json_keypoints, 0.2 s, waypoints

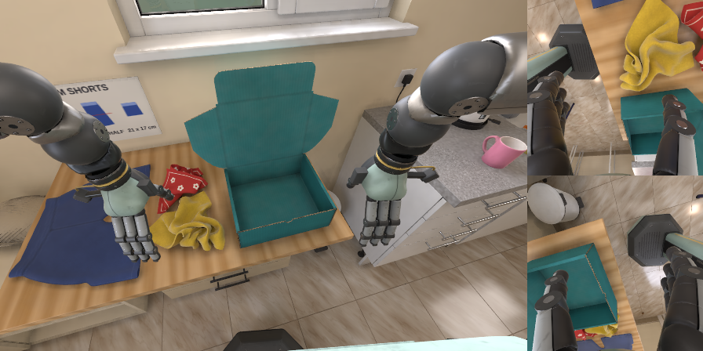R 386 -243 209, 0 0 -100, -100 0 0, 126, tips 0 -75 145, 23 74 147, 0 74 147, -23 74 147. L 386 215 197, -3 -14 -99, 100 -9 -2, 126, tips 0 76 145, 23 -74 147, 0 -74 147, -23 -74 147. Base. Camera 133 -5 624, 66 -4 -75, -6 -100 0
{"right": {"points": [386.2, -243.4, 329.2, 459.3, -243.1, 209.3, 313.2, -243.3, 209.2], "thumb": [0.0, -75.3, 145.1], "index": [23.0, 73.6, 146.7], "middle": [0.0, 73.6, 146.7], "ring": [-23.0, 73.6, 146.7]}, "left": {"points": [390.5, 231.8, 315.5, 459.1, 208.6, 195.1, 313.6, 222.0, 198.3], "thumb": [0.0, 75.7, 144.9], "index": [23.0, -74.1, 146.5], "middle": [0.0, -74.1, 146.5], "ring": [-23.0, -74.1, 146.5]}, "base": [0.0, 0.0, 0.000]}

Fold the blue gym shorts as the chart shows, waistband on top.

{"right": {"points": [386.3, -243.2, 329.5, 459.4, -242.9, 209.6, 313.3, -243.2, 209.5]}, "left": {"points": [388.8, 235.5, 320.7, 459.3, 220.7, 200.1, 313.4, 229.0, 202.3]}}
